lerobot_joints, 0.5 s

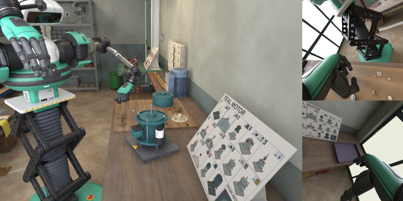R joints 108 60 -69 113 -99 96 -129, 461 -212 424, 0 0 -100, 100 0 0, 96, tips 15 -12 123, 21 106 124, 4 106 125, -13 107 122, -28 104 102. L joints 87 119 -112 121 117 -72 -109, 175 394 67, 0 -1 -100, 14 99 -1, 11, tips 18 -29 106, 18 -65 107, 6 -44 74, -10 -40 66, -22 -39 60. Torso joints 305. Base. Camera 1041 -469 539, -56 75 -35, 80 60 0
{"right_j1.pos": 108.4, "right_j2.pos": 60.4, "right_j3.pos": -69.0, "right_j4.pos": 113.4, "right_j5.pos": -99.4, "right_j6.pos": 95.6, "right_j7.pos": -129.3, "right_grip.pos": 100, "right_thumb_x.pos": 15.0, "right_thumb_y.pos": -12.0, "right_thumb_z.pos": 123.1, "right_index_x.pos": 21.1, "right_index_y.pos": 105.6, "right_index_z.pos": 124.2, "right_middle_x.pos": 4.0, "right_middle_y.pos": 106.3, "right_middle_z.pos": 125.3, "right_ring_x.pos": -12.5, "right_ring_y.pos": 106.7, "right_ring_z.pos": 121.6, "right_little_x.pos": -28.1, "right_little_y.pos": 104.4, "right_little_z.pos": 102.2, "left_j1.pos": 87.0, "left_j2.pos": 119.1, "left_j3.pos": -112.3, "left_j4.pos": 121.2, "left_j5.pos": 117.0, "left_j6.pos": -72.0, "left_j7.pos": -109.4, "left_grip.pos": 11, "left_thumb_x.pos": 17.7, "left_thumb_y.pos": -28.7, "left_thumb_z.pos": 106.3, "left_index_x.pos": 17.5, "left_index_y.pos": -65.0, "left_index_z.pos": 107.3, "left_middle_x.pos": 6.4, "left_middle_y.pos": -43.7, "left_middle_z.pos": 73.9, "left_ring_x.pos": -9.9, "left_ring_y.pos": -40.1, "left_ring_z.pos": 65.9, "left_little_x.pos": -21.6, "left_little_y.pos": -39.0, "left_little_z.pos": 59.6, "t1.pos": 305.4, "forward.pos": 0.0, "left.pos": 0.0, "turn_left.pos": 0.0}

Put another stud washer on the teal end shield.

{"right_j1.pos": 108.4, "right_j2.pos": 60.3, "right_j3.pos": -69.0, "right_j4.pos": 113.4, "right_j5.pos": -99.4, "right_j6.pos": 95.6, "right_j7.pos": -129.4, "right_grip.pos": 100, "right_thumb_x.pos": 14.9, "right_thumb_y.pos": -12.0, "right_thumb_z.pos": 123.1, "right_index_x.pos": 21.1, "right_index_y.pos": 105.6, "right_index_z.pos": 124.3, "right_middle_x.pos": 3.9, "right_middle_y.pos": 106.3, "right_middle_z.pos": 125.3, "right_ring_x.pos": -12.6, "right_ring_y.pos": 106.7, "right_ring_z.pos": 121.6, "right_little_x.pos": -28.2, "right_little_y.pos": 104.3, "right_little_z.pos": 102.2, "left_j1.pos": 82.5, "left_j2.pos": 122.5, "left_j3.pos": -115.4, "left_j4.pos": 119.7, "left_j5.pos": 112.4, "left_j6.pos": -75.5, "left_j7.pos": -125.9, "left_grip.pos": 11, "left_thumb_x.pos": 17.7, "left_thumb_y.pos": -28.5, "left_thumb_z.pos": 106.4, "left_index_x.pos": 17.3, "left_index_y.pos": -65.0, "left_index_z.pos": 107.3, "left_middle_x.pos": 6.4, "left_middle_y.pos": -43.8, "left_middle_z.pos": 73.8, "left_ring_x.pos": -9.9, "left_ring_y.pos": -39.9, "left_ring_z.pos": 65.7, "left_little_x.pos": -21.4, "left_little_y.pos": -39.1, "left_little_z.pos": 60.1, "t1.pos": 305.4, "forward.pos": 0.0, "left.pos": 0.0, "turn_left.pos": 0.0}
